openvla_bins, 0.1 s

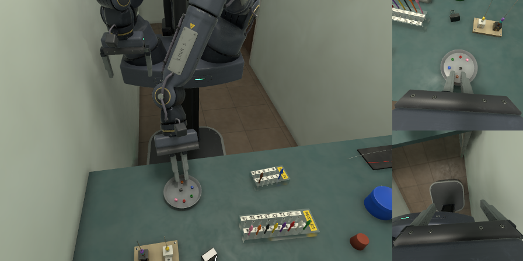R -205 -182 760, 0 70 71, -100 5 -5, 110. L -41 125 669, 13 97 20, -97 16 -16, 14. Camera 599, 0 -70 -71

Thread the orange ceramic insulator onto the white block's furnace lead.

128 128 128 128 128 128 255 128 131 130 128 128 128 32
